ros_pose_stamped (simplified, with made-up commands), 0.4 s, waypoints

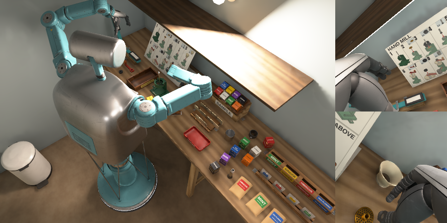R 549 -176 896, 0 0 -100, 85 -52 0, 11, tips 15 29 124, 15 65 126, 6 44 74. L 495 263 1201, 0 0 -100, -100 0 0, 96, tips 15 12 123, 21 -106 124, 4 -106 125. Base. Camera -390 -663 2069, 49 33 -81, 56 -83 -1
right_pose: {position: {x: 0.5489, y: -0.1760, z: 0.8964}, orientation: {x: -0.872, y: -0.489, z: 0.000, w: 0.003}}
right_gripper: {position: 0.0107}
right_thumb: {thumb_x: 0.0150, thumb_y: 0.0287, thumb_z: 0.1240}
right_index: {index_x: 0.0155, index_y: 0.0652, index_z: 0.1256}
right_middle: {middle_x: 0.0064, middle_y: 0.0436, middle_z: 0.0745}
left_pose: {position: {x: 0.4945, y: 0.2632, z: 1.2012}, orientation: {x: 0.707, y: -0.707, z: 0.000, w: 0.000}}
left_gripper: {position: 0.0960}
left_thumb: {thumb_x: 0.0152, thumb_y: 0.0120, thumb_z: 0.1231}
left_index: {index_x: 0.0212, index_y: -0.1057, index_z: 0.1242}
left_middle: {middle_x: 0.0041, middle_y: -0.1062, middle_z: 0.1253}
base: {forward: 0.0000, left: 0.0000, turn_left: 0.000}

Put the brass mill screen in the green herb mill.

right_pose: {position: {x: 0.5484, y: -0.1775, z: 0.8181}, orientation: {x: -0.873, y: -0.488, z: -0.002, w: 0.002}}
right_thumb: {thumb_x: 0.0151, thumb_y: 0.0285, thumb_z: 0.1240}
right_index: {index_x: 0.0150, index_y: 0.0648, index_z: 0.1248}
right_middle: {middle_x: 0.0063, middle_y: 0.0435, middle_z: 0.0745}
left_pose: {position: {x: 0.4944, y: 0.2633, z: 1.2014}, orientation: {x: 0.707, y: -0.707, z: 0.000, w: 0.000}}
